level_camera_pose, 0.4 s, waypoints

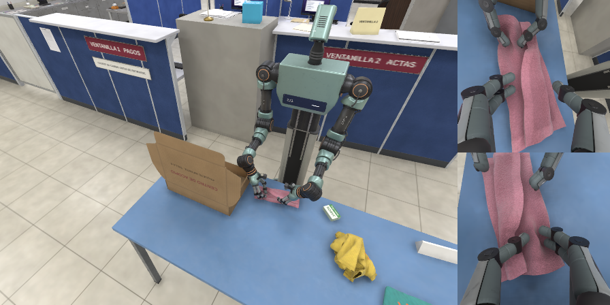R 186 1099 857, 48 81 -33, -48 -7 -87, 18, tips 0 -16 145, 12 16 146, -12 24 146. L 290 1072 833, -38 75 54, 53 -30 79, 60, tips 0 39 145, 12 -38 146, -12 -38 147. Base. Camera 1122, -1 67 74, 100 2 0
R546775464548581467452493413018t500500500i500500500m500500500 L572768458462575554553470579060t500500500i500500500m500500500 B500500500

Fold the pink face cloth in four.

R547775464548581467452493413020t500499500 L573771459462575554553470579060
